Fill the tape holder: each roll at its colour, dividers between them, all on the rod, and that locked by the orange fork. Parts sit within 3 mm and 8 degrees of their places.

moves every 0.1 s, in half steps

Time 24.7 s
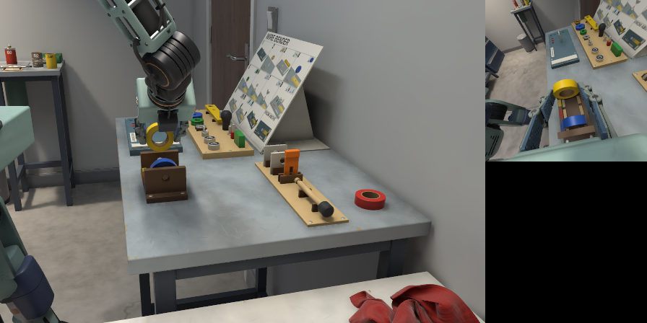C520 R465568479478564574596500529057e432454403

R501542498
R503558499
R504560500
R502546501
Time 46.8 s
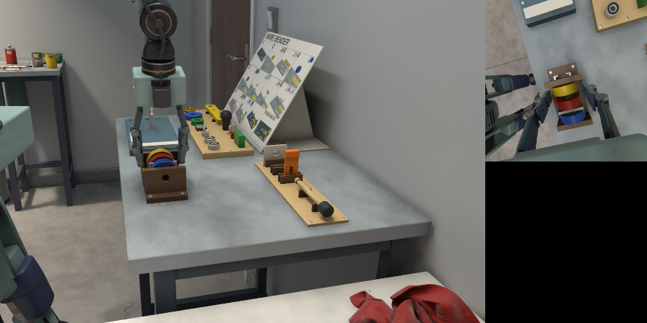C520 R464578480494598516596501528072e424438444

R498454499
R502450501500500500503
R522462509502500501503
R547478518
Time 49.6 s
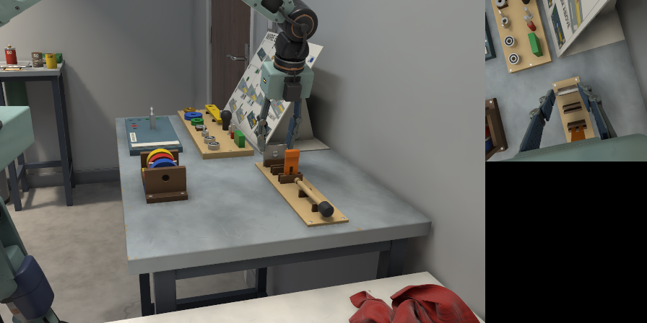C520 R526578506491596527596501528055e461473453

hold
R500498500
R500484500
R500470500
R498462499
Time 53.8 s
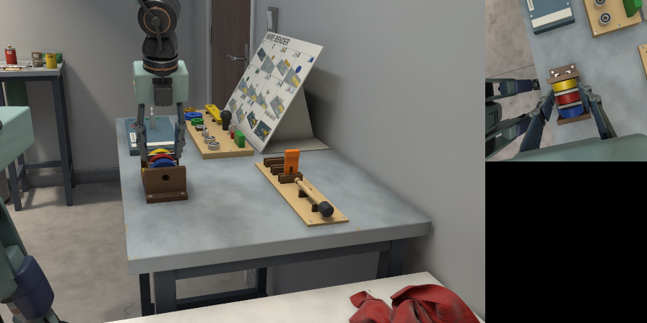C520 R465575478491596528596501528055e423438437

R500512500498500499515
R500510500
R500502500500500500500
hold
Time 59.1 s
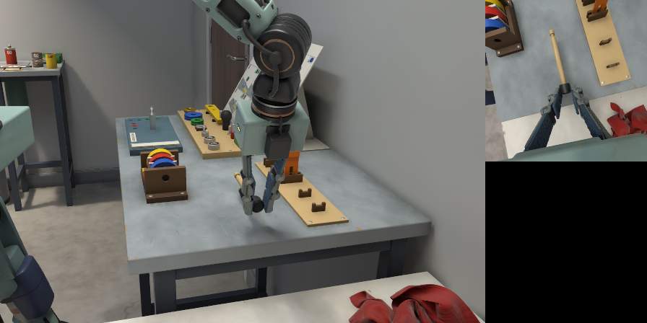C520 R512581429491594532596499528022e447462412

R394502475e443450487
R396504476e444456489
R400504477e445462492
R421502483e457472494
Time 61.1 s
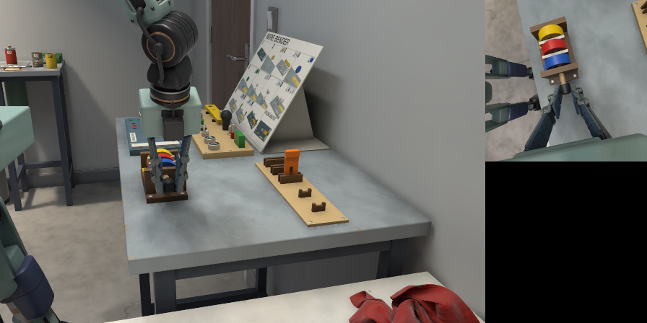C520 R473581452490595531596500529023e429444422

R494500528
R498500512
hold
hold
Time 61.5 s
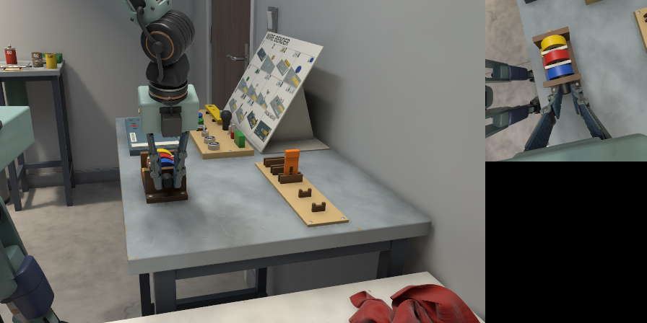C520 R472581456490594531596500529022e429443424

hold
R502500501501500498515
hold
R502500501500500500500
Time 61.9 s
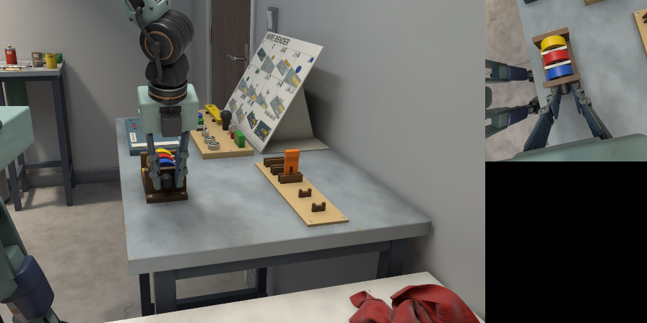C520 R472581456491594532596500529028e429443424

hold
hold
hold
R499490497
R500472494
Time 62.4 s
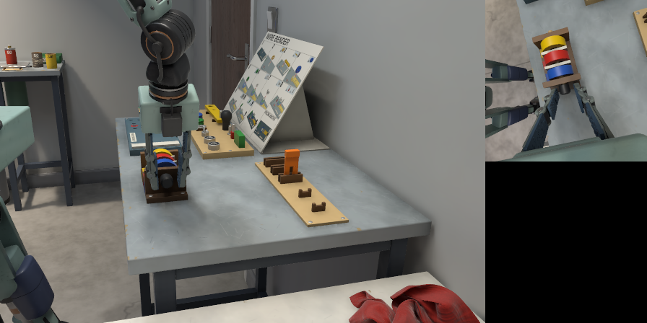C520 R472581456490594532596500529038e428443424

R500452494500500500516
R501434496498500499500
R507424503
R518416509496500499500
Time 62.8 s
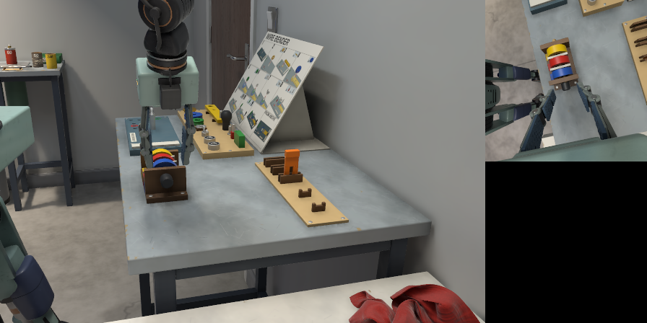C520 R473567455491595531596500529054e419437428

R540430517496500500500e481490516
R570452531496500500500e523508502
R593476537496500500500
R601492543
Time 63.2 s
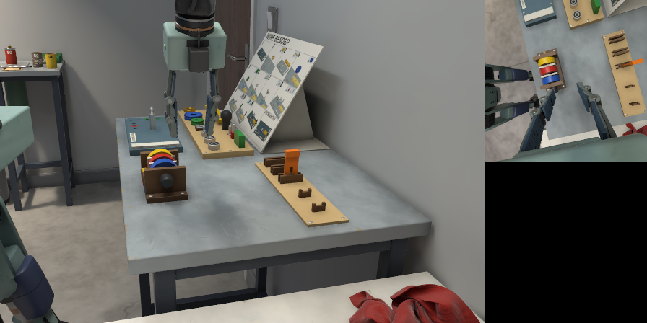C520 R486556461491596527596501529054e421438431

R601498543496500499500
R601500543
R603500543497500497500
R603502543497500497500
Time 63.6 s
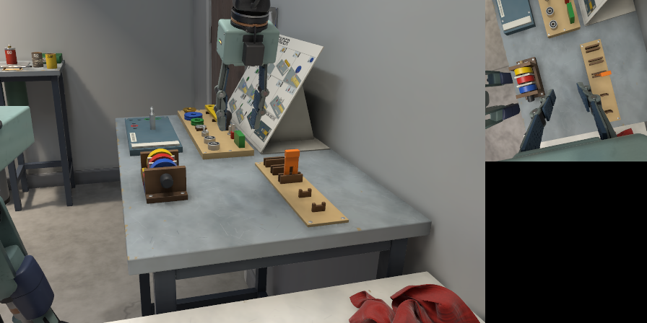C520 R508556471491597524596501529054e438448434

R596504541497502497500
R586510537497502497500
R572522530497500497500
R557536524497500497500
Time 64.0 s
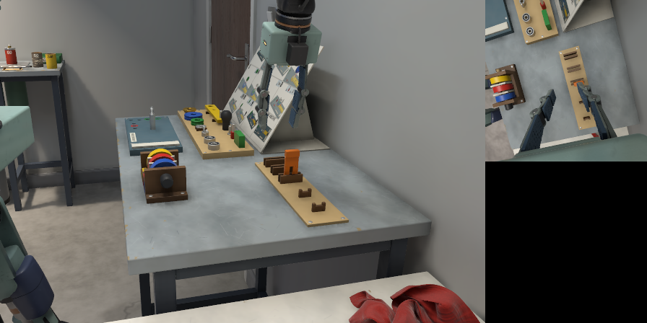C520 R525557478492597522596501528054e452460440

R541550516497502497500
R526558510497502497500e528538506
R515558506497500497500
R508552501
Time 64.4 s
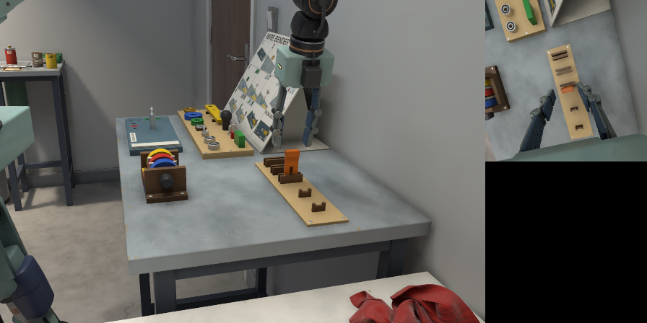C520 R533568482493598520596501528054e459470443

R502536501
R500516500
hold
hold
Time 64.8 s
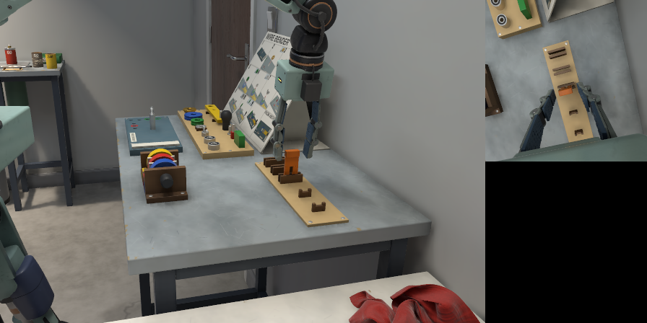C520 R533575482494598519596500528054e460471443

R497500501500500500490
R497500501500500500465
hold
hold
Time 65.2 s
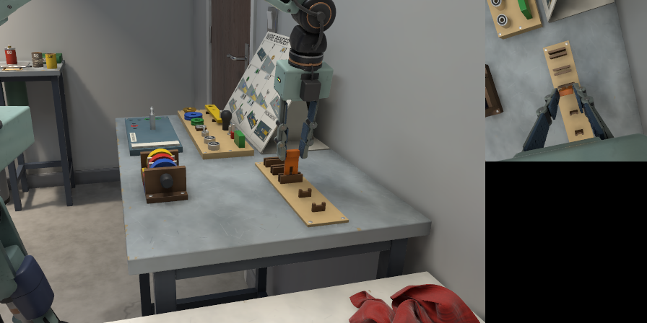C520 R533575482494598519596500528029e460471443

hold
R498496499
R498482499
R501464498
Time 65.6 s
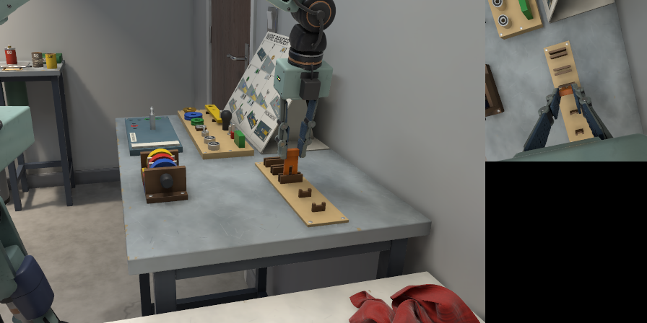C520 R533573482494598519596500528029e460470443

R501446498
R496438500
R477444504498500499500
R453456506
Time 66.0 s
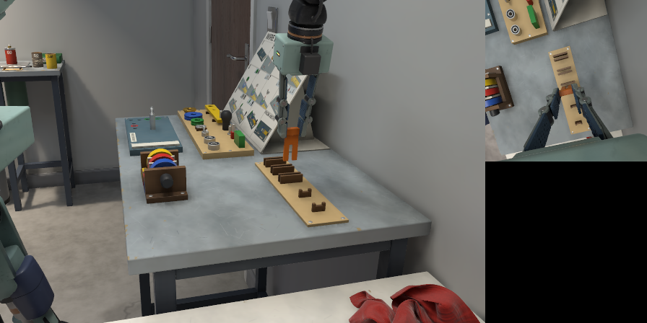C520 R531561482495598519596500528029e455464443

R422470509
R400480511497500501500
R388488513
R387494515e427442496
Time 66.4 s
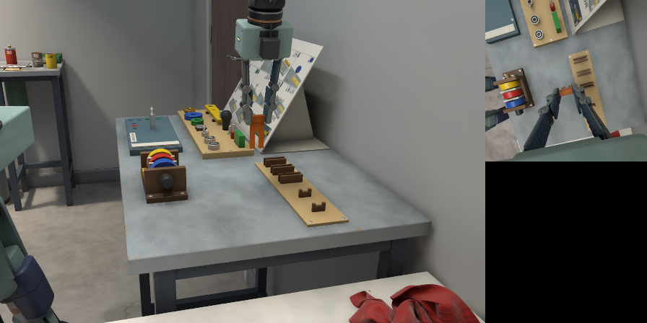C520 R514557483496598518596499528029e440449443

R391500512
R391500512
R389500516497498501500
R389502516
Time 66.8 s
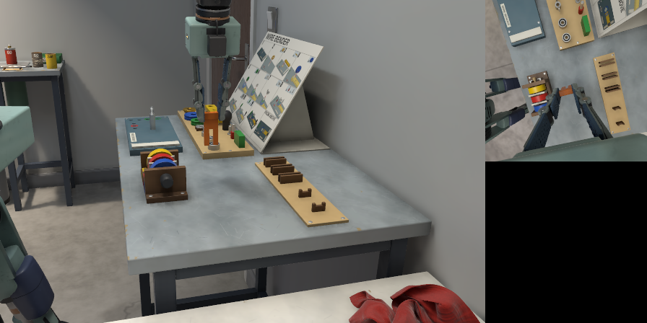C520 R490556486496598517596499528029e424438443

R390504514
R393506513499500502500
R417510509
R444512507
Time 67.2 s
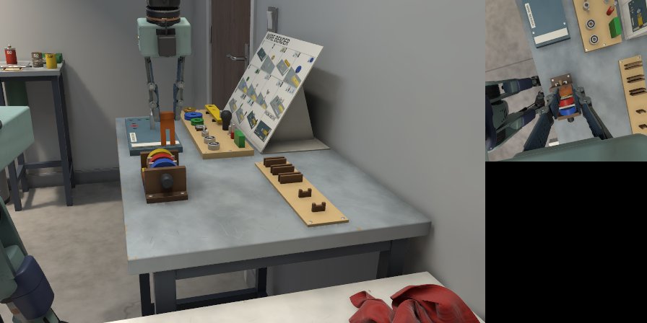C520 R466558488497599516596499528029e408432445

R473508505499500504500
R493502502
hold
hold
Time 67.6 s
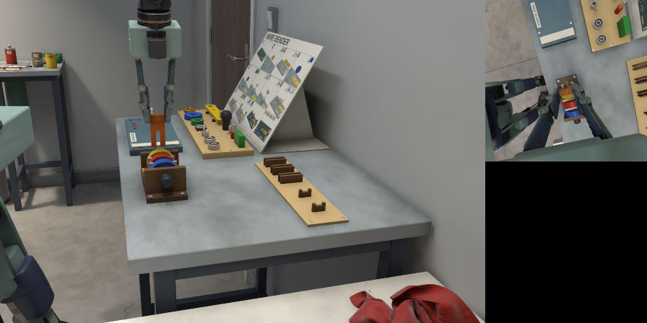C520 R462559489495599515596501528029e407432446

R501514498
R501528498
R501536496
R501534498
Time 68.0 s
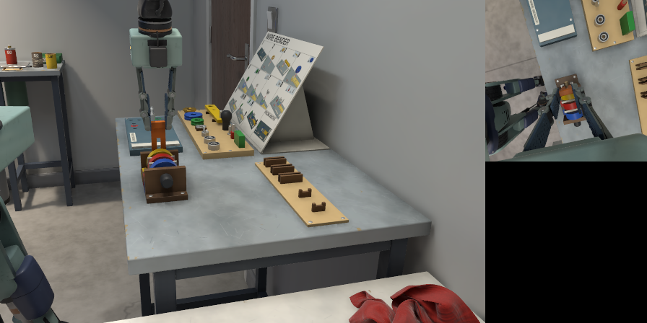C520 R462562489495599515596501528029e411433446

R501530498
R500526500
R499522497
R500518500500500500500
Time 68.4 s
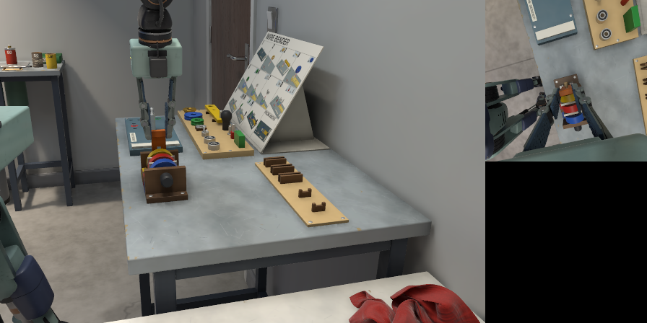C520 R462567488495599515596500528029e414434446

hold
hold
R500522500
R500534500
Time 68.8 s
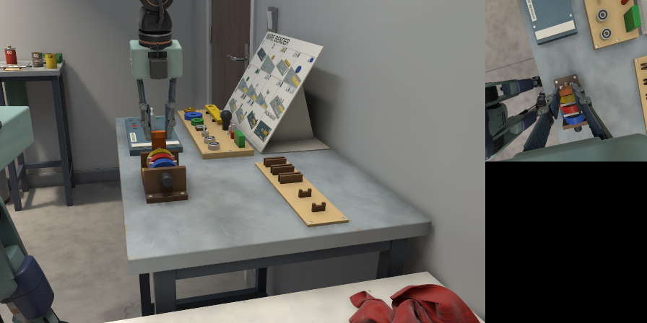C520 R462568488495599516596500528029e415435446

R500540500
R500538500
R498528499
hold
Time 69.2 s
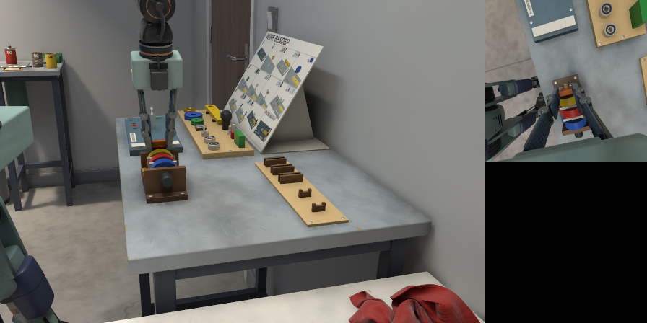C520 R462573488495599516596500528029e419436446

R500506500
R500500500
R500498500
hold
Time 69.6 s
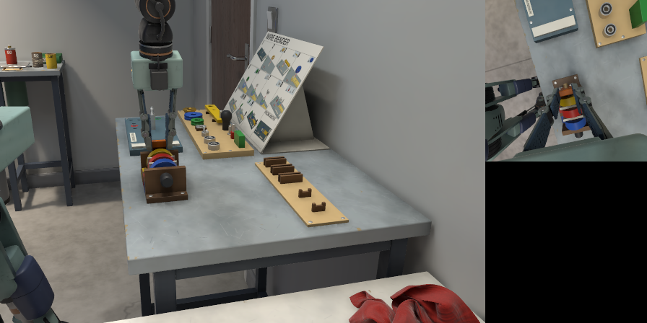C520 R462573488495599515596501528029e419436446

hold
R501498498
R501498498500500500517
hold
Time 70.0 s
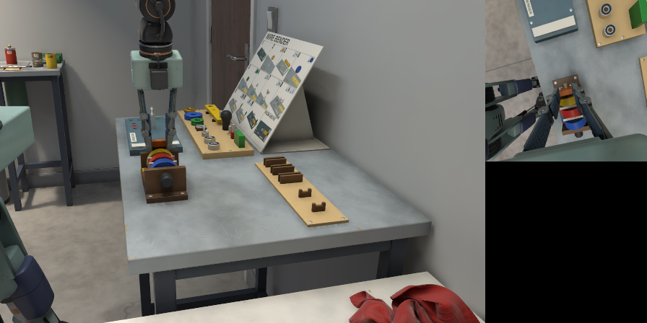C520 R462573488495599516596501528030e419436446

R500500500
hold
R500498500
R500484500
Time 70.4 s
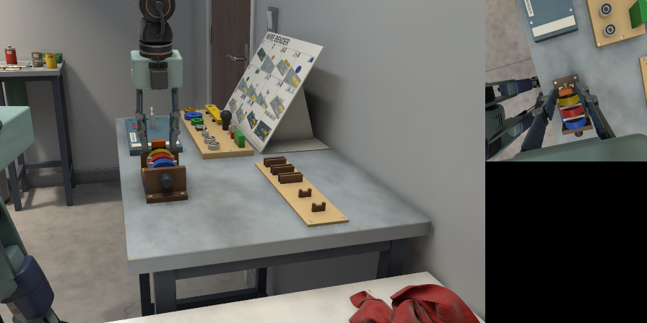C520 R462573488495599515596501528046e418436446

R500468500500500500514
R498458499
R499454497500500500528
R499458480
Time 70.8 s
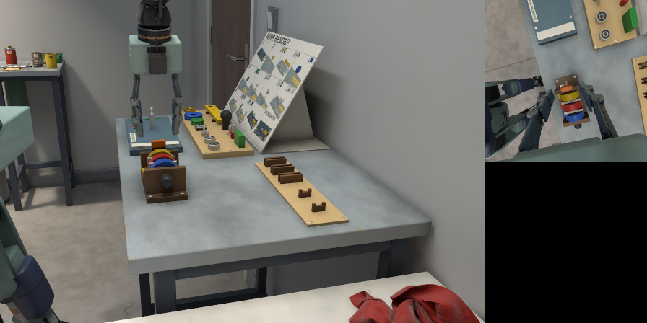C520 R462564488495599515596500528067e411433446

R499462457500500500522
R498462433
R495462423
R495468434
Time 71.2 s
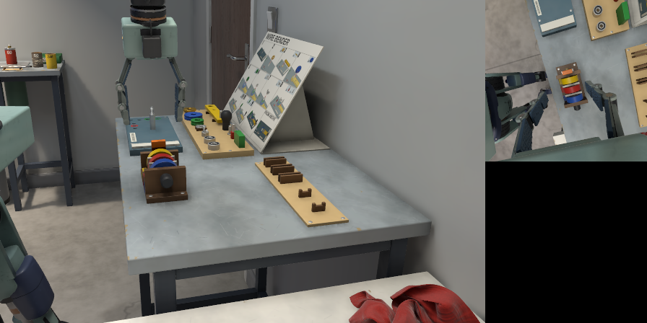C520 R462556475496599516596500528089e400430444

R496478454
R500492478497500501500
hold
hold
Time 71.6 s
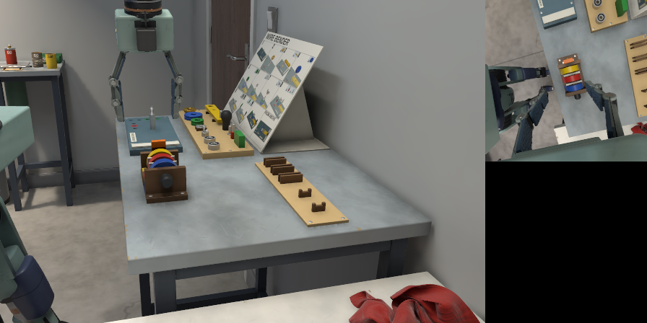C520 R462553469495599515596500528089e397430444

R499500502
hold
hold
hold
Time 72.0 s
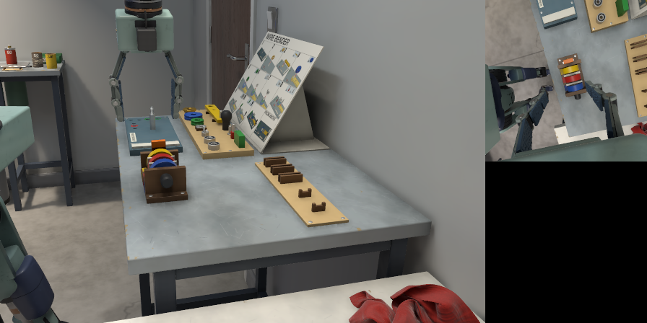C520 R462553469495599515596500528089e397430444

hold
hold
hold
hold
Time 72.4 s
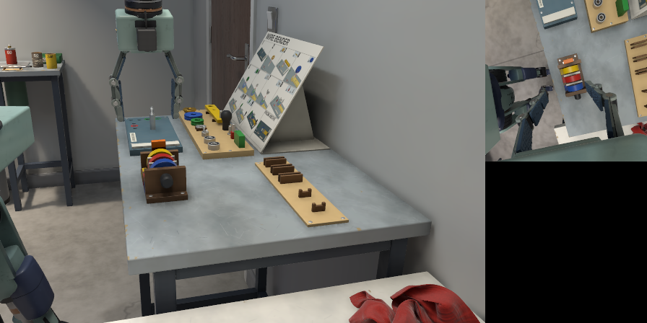C520 R462553469495599515596501528089e397430444

hold
hold
hold
hold
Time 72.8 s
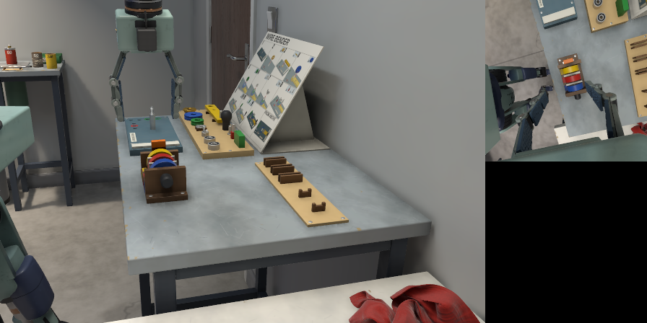C520 R462553469495599515596501528089e397430444

done
